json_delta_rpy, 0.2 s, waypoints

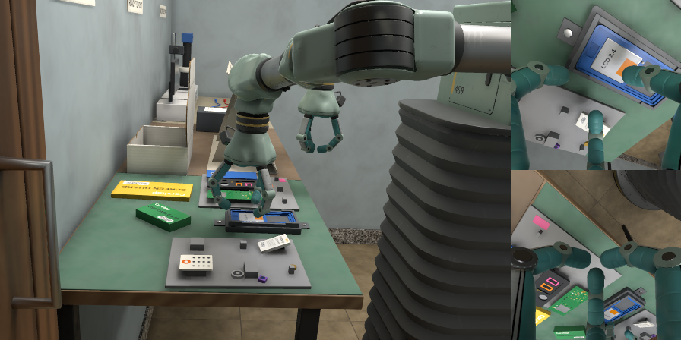R 357 -186 967, 0 0 -100, -23 97 0, 12, tips 0 -14 133, 12 7 133, -12 7 133. L 528 40 911, 0 0 -100, -50 -86 0, 59, tips 0 37 139, 33 -19 139, -32 -19 139. Base. Camera 599 846 1235, -10 -95 -29, -99 8 7

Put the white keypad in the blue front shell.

{"right": {"position": {"x": 0.0, "y": 0.1, "z": 0.0}, "thumb": {"thumb_x": 0.0, "thumb_y": -0.2, "thumb_z": 0.1}, "index": {"index_x": 0.3, "index_y": 0.1, "index_z": 0.2}, "middle": {"middle_x": -0.2, "middle_y": 0.2, "middle_z": 0.2}}, "left": {"position": {"x": 10.0, "y": 15.8, "z": -0.3}, "rotation": {"roll": 0.1, "pitch": 0.0, "yaw": 22.8}, "grip": 0.41, "thumb": {"thumb_x": 0.0, "thumb_y": 0.0, "thumb_z": 0.1}, "index": {"index_x": 0.2, "index_y": 0.1, "index_z": -0.3}, "middle": {"middle_x": 0.2, "middle_y": 0.6, "middle_z": -0.2}}, "base": {"forward": 0.0, "left": -0.1, "turn_left": 0.0}}
